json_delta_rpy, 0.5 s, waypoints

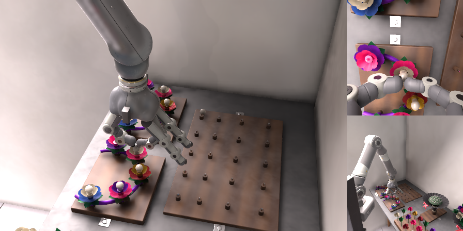R 463 -152 880, 0 0 -100, 70 -72 0, 1, tips 0 -15 155, 30 118 163, 0 9 156, -30 116 164. Base. Camera 125 -850 1565, 43 67 -61, 84 -54 0

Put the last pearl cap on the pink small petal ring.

{"arm": {"position": {"x": 176.0, "y": 58.0, "z": -6.6}, "rotation": {"roll": -0.1, "pitch": -0.1, "yaw": 10.3}, "grip": 0.12, "thumb": {"thumb_x": 0.0, "thumb_y": -6.4, "thumb_z": 2.6}, "index": {"index_x": 0.0, "index_y": 7.0, "index_z": -5.7}, "middle": {"middle_x": 0.0, "middle_y": 10.6, "middle_z": 3.6}, "ring": {"ring_x": 0.0, "ring_y": 7.8, "ring_z": -6.9}}, "base": {"forward": -0.1, "left": 0.0, "turn_left": 0.0}}
